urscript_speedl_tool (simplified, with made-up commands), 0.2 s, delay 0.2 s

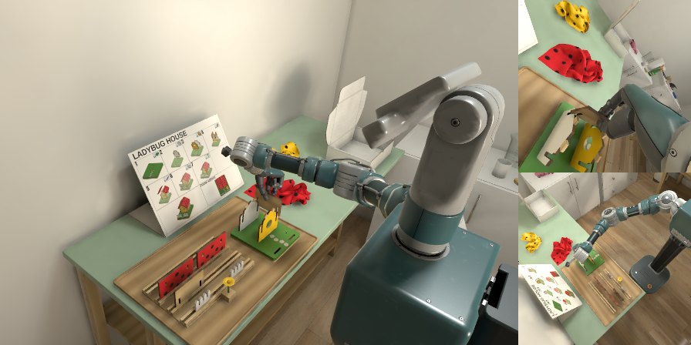R 84 759 1046, 15 98 -13, 67 0 75, 1, tips 14 34 124, 23 49 125, 6 50 124, -10 43 56, -22 42 51. Base. Camera 903, 4 54 84, 100 -7 0

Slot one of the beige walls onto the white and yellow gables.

speedl(in_tool([0.014, 0.005, 0.040, 0.02, 0.01, 0.00]), a=5)
rq_move(255)
set_thumb([0.003, 0.016, -0.013])
set_index([-0.002, -0.008, -0.005])
set_middle([0.000, -0.007, -0.004])
set_ring([0.000, 0.000, 0.000])
set_little([0.000, 0.000, 0.000])
set_base([0.000, 0.000, 0.00])
